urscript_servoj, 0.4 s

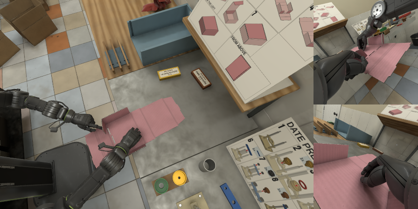R joints 44 17 -40 68 61 -41 -6, 655 -31 837, 12 44 -89, 84 44 32, 3, tips 12 32 103, 18 48 105, 4 48 105, -11 47 102, -23 50 91. L joints 8 24 -31 119 19 -52 28, 473 42 829, 22 -39 -89, -90 28 -34, 0, tips 27 -68 78, 11 -97 99, 5 -34 54, -9 -32 50, -18 -31 45. Torso joints 688. Base. Camera 724 -269 1641, 11 39 -92, 95 -31 -2
servoj([0.7713, 0.2905, -0.7002, 1.1782, 1.0730, -0.7202, -0.1104]) # right
rq_move(245) # right
set_thumb([0.012, 0.032, 0.103]) # right
set_index([0.018, 0.048, 0.105]) # right
set_middle([0.004, 0.048, 0.105]) # right
set_ring([-0.011, 0.047, 0.102]) # right
set_little([-0.023, 0.050, 0.091]) # right
servoj([0.1346, 0.4230, -0.5445, 2.0836, 0.3246, -0.9092, 0.4920]) # left
rq_move(255) # left
set_thumb([0.027, -0.068, 0.078]) # left
set_index([0.011, -0.097, 0.099]) # left
set_middle([0.005, -0.034, 0.054]) # left
set_ring([-0.009, -0.032, 0.050]) # left
set_little([-0.018, -0.031, 0.045]) # left
set_torso([0.688])
set_base([0.000, 0.000, 0.0000])

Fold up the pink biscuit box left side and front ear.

servoj([0.7664, 0.2810, -0.7025, 1.1431, 1.0927, -0.7114, -0.1406]) # right
rq_move(183) # right
set_thumb([0.004, 0.012, 0.106]) # right
set_middle([0.004, 0.047, 0.105]) # right
set_ring([-0.011, 0.051, 0.103]) # right
set_little([-0.023, 0.050, 0.092]) # right
servoj([0.1443, 0.2227, -0.5221, 2.0261, 0.0333, -1.0163, 0.6162]) # left
set_index([0.012, -0.100, 0.098]) # left
